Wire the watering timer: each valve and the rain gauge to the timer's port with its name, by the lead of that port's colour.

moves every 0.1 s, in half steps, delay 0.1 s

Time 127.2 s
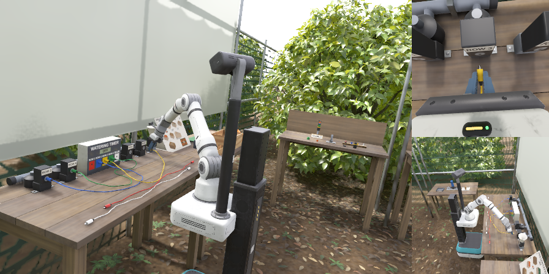C512 R418638763460590517540500592012e485542682

R476498516502500501500
R481498512
R486498508
R487500506
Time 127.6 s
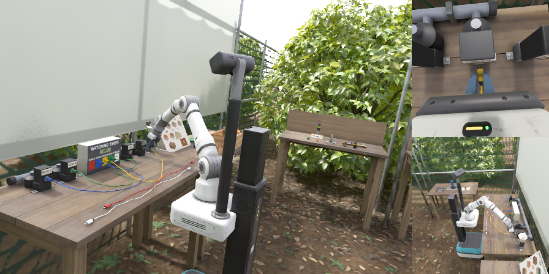C512 R414638766460590518540500592012e482544684

R485500507
R484498509
R483498512
R479500513
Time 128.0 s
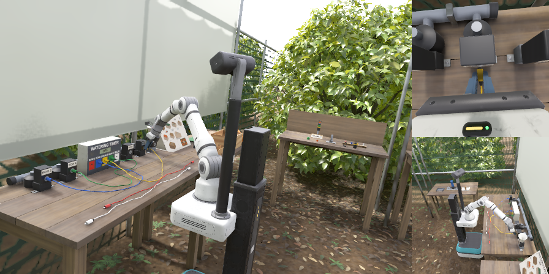C512 R413638766461591516539500592012e481546685

R475500514
R477500513
hold
hold
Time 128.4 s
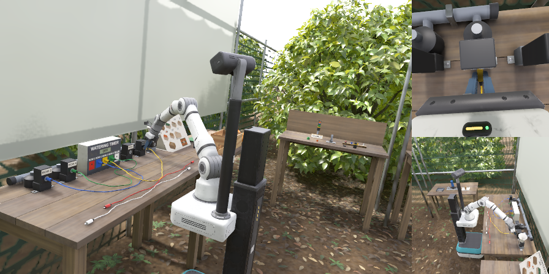C512 R412638766461591516539501592012e480547685

hold
R493498506
R502498501
R504498501
hold
R504498501
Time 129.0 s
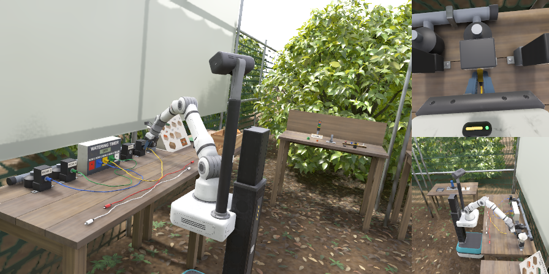C512 R411639766460590517540500592012e481546684

hold
R504498501500500500518
hold
hold
hold
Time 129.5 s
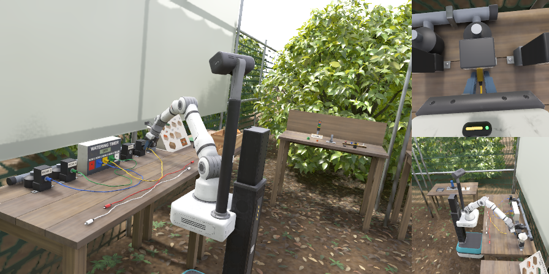C512 R412638767459590517540500592026e481546684

hold
hold
R504494499
R508486498
R527470492500502500500
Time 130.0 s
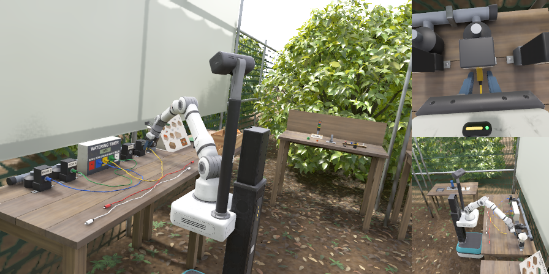C512 R412638766460590517540500592030e482545684

R548458486500506500500
R574458482500520500500
R593468482499538498500
R597480483499550498500
